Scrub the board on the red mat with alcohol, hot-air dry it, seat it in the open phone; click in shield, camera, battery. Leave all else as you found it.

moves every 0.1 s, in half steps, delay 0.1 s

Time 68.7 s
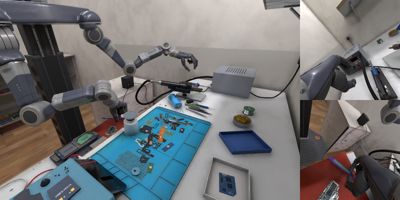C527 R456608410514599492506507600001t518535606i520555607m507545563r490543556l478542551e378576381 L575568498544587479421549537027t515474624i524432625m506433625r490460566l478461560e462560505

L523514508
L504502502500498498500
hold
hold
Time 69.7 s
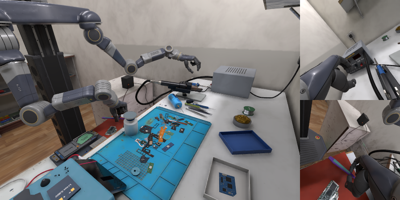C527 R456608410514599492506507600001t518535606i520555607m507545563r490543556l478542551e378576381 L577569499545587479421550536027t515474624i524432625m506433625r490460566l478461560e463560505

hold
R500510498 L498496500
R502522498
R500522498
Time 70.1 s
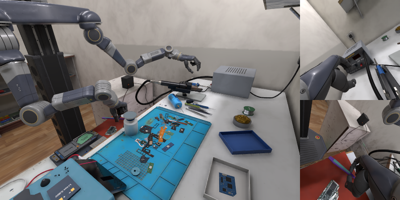C527 R456610410514599492506507600001t518535606i520555607m507545563r490543556l478542551e378576381 L577569499545587479421550536027t515474624i524432625m506433625r490460566l478461560e463560505

R498516498
hold
hold
R498502500t501506498i500494497
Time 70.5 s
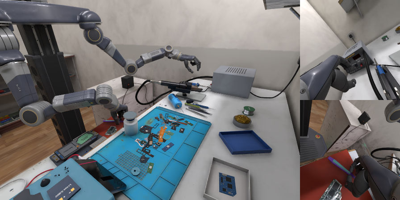C527 R456613410514599492506507600001t518535606i520555607m507545563r490543556l478542551e377576381 L577569499545587479421550536027t515474624i524432625m506433625r490460566l478461560e463560505

Rt501502499i500498499
R498500498t500499500i500501500
R498496498t500498499i500503500
R496488498t500496501i500504501
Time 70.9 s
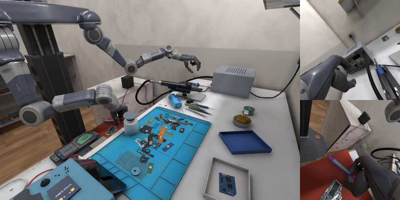C527 R456613410514599492506507600003t519533606i519557607m507545563r490543556l478542551e377576381 L577569499545587479421550536027t515474624i524432625m506433625r490460566l478461560e463560505

R496478496t500496501i500504500
R493458493t499494501i499508500m500499505r500498504l501498502
R493446491t499497499i499507500m500498507l500499503
R493464495m500498507r500498507l501498506
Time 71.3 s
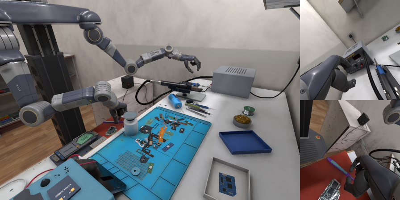C527 R455606409514599492506507600011t518528607i519563607m507545565r490542558l478541552e378575380 L577569499545587479421550536027t515474624i524432625m506433625r490460566l478461560e463560505

Ri499502501m500500506r500500504l500499503
Rm500500505r500500504
Rr500500502l500499503
Rr500500502l501499503
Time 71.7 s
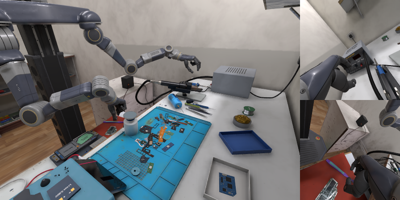C527 R455603408514599492506507600013t518527606i518567608m507543573r490541563l478540556e379575380 L577569499545587479421550536027t515474624i524432625m506433625r490460566l478461560e463560505

Rr500500502 Lt515495501i501490501m500495502r500500501
Rl500500502 Lt539476492i502464498m500481504r500500517l501501504
Rr500499501 Lt550456477i502443486m500449500r497473548l497492529
Lt537442461i502439472m499424479r491422546l488457544
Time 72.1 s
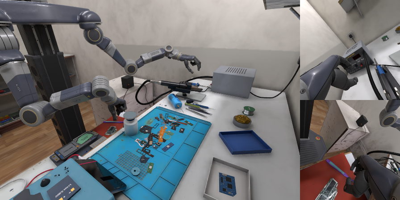C527 R455603408514599492506507600012t518527606i518567608m507543574r490541565l479539559e379575380 L577569499545587479421550536032t542462623i526410626m506421629r490461576l479462562e463560505

Lt504441455i500463478m498436474r493402517l478424526
Lt490462469i500483487r496424488l483428501
Lt488483488i500494494m499494494l493460487
Lt493498501i501500501m500509507r500489491l500486489
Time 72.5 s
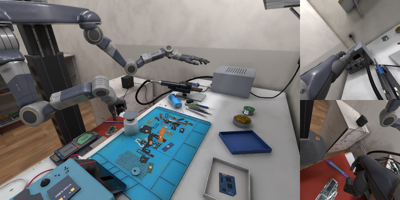C527 R455603408514599492506507600012t518527606i518567608m507543574r490540566l478539560e379575380 L577569499545587479421550536029t561399575i526361602m504349605r482364606l459388595e463560505

Lt495508510i502508507m500552522r501522513l501502502
Lt489514515i502522517m500596499r505577513l507541513
Lt481520516i502525517m501597454r507602475l516577493
Lt480517512i501519512m502559441r506575441l516572462
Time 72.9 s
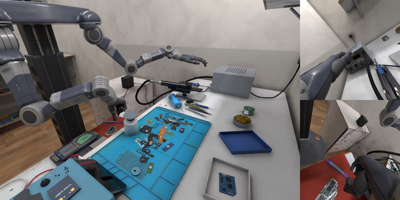C527 R455603408514599492506507600012t518527606i518567608m507543574r490540566l478539560e379575380 L577569499545587479421550536000t551408588i528374612m503426622r486410621l463407603e463560505

Lt485510506i500511506l516537454
Lt493504500i500505502l507506470
Lt498502499i500503501m500499494l500499489
R497498494500502500500t499496500i499504499 L498500498t500501500
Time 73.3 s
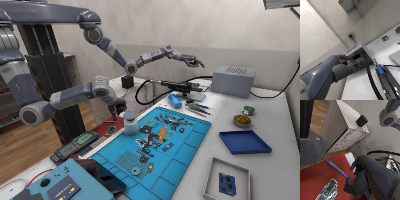C527 R455603408514599492506507600012t518527606i518567608m507543574r490540566l478539560e379575380 L577569499545587479421550536000t533421594i529390621m506461567r490463559l478463557e463560505

R487498469502508502500t498489502i498512500 L504514496t500501500l500500498
R474496443506514503500t497484510i498518511 L509530491l500500499
R466496431510516503500t497486511i498514511 L515544488
R469498437508516503500t498491508i499508508 L519556486
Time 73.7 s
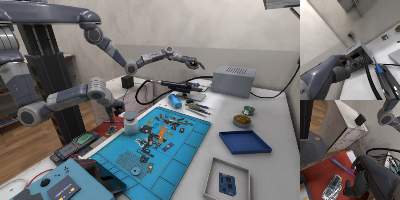C527 R451603400512599494514504599032t515515612i515581615m507543574r490540566l478539560e374577380 L579574497545587479421550536000t533422594i529390621m506460564r490463559l478463555e464559503

R482498462504510504500 L523562485
Rt500498501 L523562485
R498500500500500500500t501499501 L523562485
L521560486
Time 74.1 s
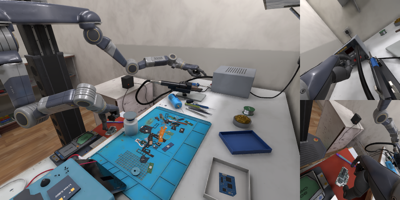C527 R448603393510599497520501598041t514508618i515585619m507543574r490540566l478539560e372577380 L585590494545587479421550536000t533422594i529390621m506460564r490463559l478463555e468557500

L520546484
L520532484
L521518486
L518506484
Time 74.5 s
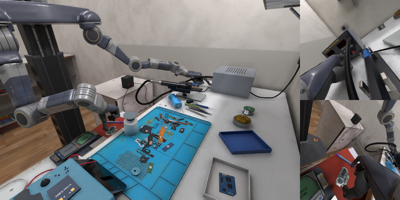C527 R448603393510599497520501598041t515508618i515585619m507543574r490540566l478539560e372577381 L590598491545587479421550536000t533422594i529390621m506460564r490463559l478463555e475550497

L511492487
L503482492
L500478496
R498498498 L500476498i500497499
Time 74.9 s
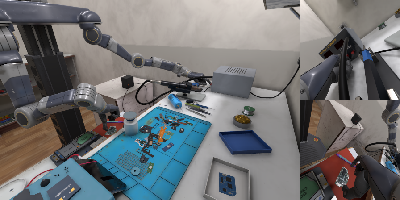C527 R448603393510599497520501598041t515508618i515585619m507543574r490540566l478539560e372577381 L593597489545587479421550536000t533422594i529394623m506460564r490463559l478463555e477548496

L500478498i500495498
L500480498
L500476498
L500474498
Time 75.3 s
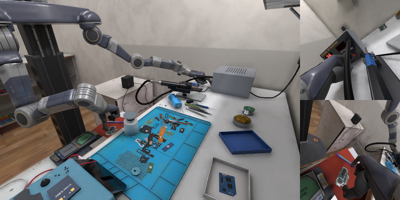C527 R448603393510599497520501598041t515508618i515585619m507543574r490540566l478539560e372577380 L593595489545587480421549536000t533422594i528397624m506460564r490463559l478463555e476549497

Li501490497
Li502485495
Li502484494
Li503483494
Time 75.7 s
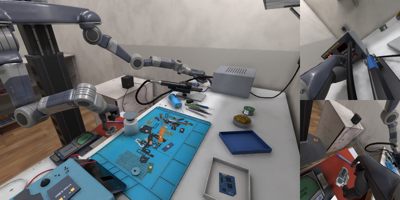C527 R448603393510599497520501598041t515508618i515585619m507543574r490540566l478539560e372577380 L593594489545587480421549536000t533422594i527399624m506460564r490463559l478463555e476549497

Li503483493
Li503482492
L500484496i503482492
L489482505i503481492
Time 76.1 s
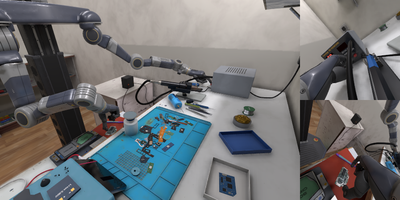C527 R448603393510599497520501598041t515508618i515585619m507543574r490540566l478539560e372577380 L592594489544587480421549536000t533422594i528397623m506460564r490463559l478463555e475549497

L477478513i503481492
L470470517i502482492e468530520
L464462520
L456452521i499501501
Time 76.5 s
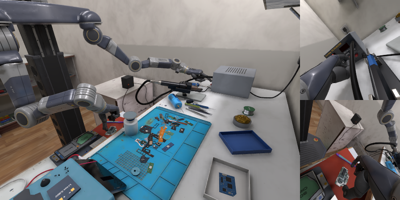C527 R448603393510599497520501598041t515508618i515585619m507543574r490540566l478539560e372577380 L587589493545587480421550536000t533422594i531377615m506460564r490463559l478463555e469556500

L454438519i498511505
L459442514i498512506
L469456511
L483476506i500504501
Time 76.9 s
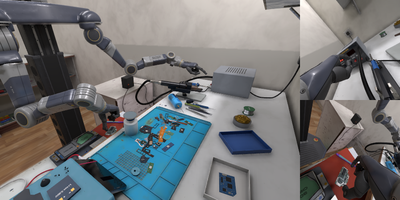C527 R448603393510599497520501598041t515508618i515585619m507543574r490540566l478539560e372577380 L579577496546587480421550536000t533422594i529389621m506460564r490463559l478463555e462561503

hold
hold
hold
R498514500 L483482496500502500500
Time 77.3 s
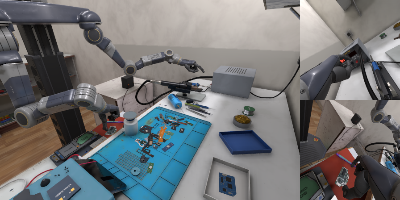C527 R448603393510599497520501598041t515508618i515585619m507543574r490540566l478539560e372577380 L578577497545587479421550536000t533422594i529391621m506460564r490463559l478463555e462561504

R498528500 L469466491502504502500
R496530500 L455452491502508504500
R496524500 L445440490503510506500
R498520500 L438436487503510506500
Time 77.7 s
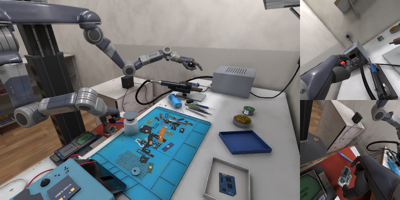C527 R448608393510599497520501598041t515508618i515585619m507543574r490540566l478539560e370578382 L571569495543588479422548540000t533422594i529391621m506460564r490463559l478463555e458563505

R498516498 L440440486503510506500
R498510498 L451450489502510504500
L463462492500508504500
L481478494
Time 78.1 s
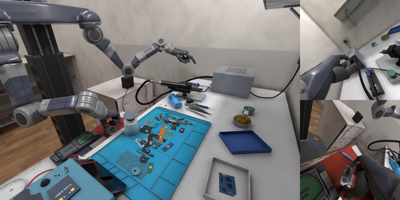C527 R448610393511599498520500598041t515508618i515586618m507543574r490540566l478539560e370578382 L559557492539590478423545546000t533422594i529391621m506460564r490463559l478463555e457563507

hold
Rt501499500
Ri501501501
hold
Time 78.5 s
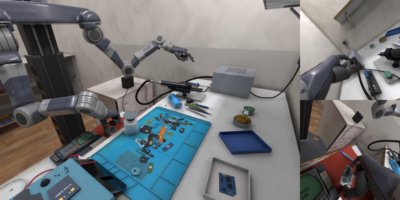C527 R448610393510599498519500598041t515508618i515586618m507543574r490540566l478539560e370578382 L558555492537590477423544547000t533422594i529391621m506460564r490463559l478463555e457563507

Lt500507508i498500501
Lt497528523i493501502m500499503r500499501
Lt490562532i490503503m501499505l501500501
Rt500499500 Lt486576522i489504502m501498508r500498504l501499503
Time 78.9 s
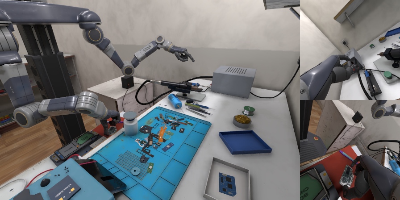C527 R448610393511599498520500598041t515508618i515586618m507543574r490540566l478539560e370578382 L558555492537590477423544547007t531447617i523391623m506459567r490462560l478463555e457563507

Lt486562507r500499504
Lt490538496m500498505l501500502
Ri500501502 Lr500500502l500500501
Ll500500501
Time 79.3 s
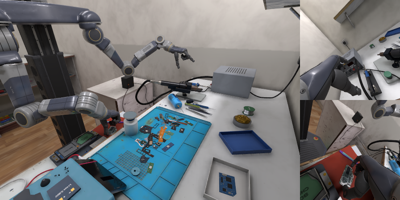C527 R448610393511599498520500598041t515508617i515586618m507543574r490540566l478539560e370578382 L558555492537590477423544547070t516510624i516394624m506457573r490461564l479462558e457563507

Lr500499501
Lr500499501l501499501
Rt500503497i500497495 Lr500499501
R498512500t500505493i500496493 Lr500499501
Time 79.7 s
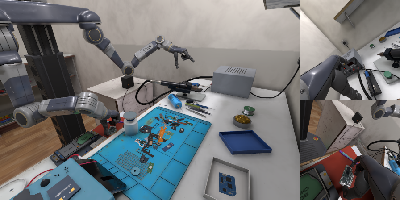C527 R448610393511599499520499598041t515508617i515586618m507543574r490540566l478539560e370578382 L558555492537590477423544547072t515512623i516394624m506457574r490460565l479461559e457563507

R498514500t500505496i500497498
Rt500505499i500496500m500500499r500500499l501500499 L496498500r500500501
Rt500508500i500493501m500500497r500500497l501500497
Rt500509499i501492500
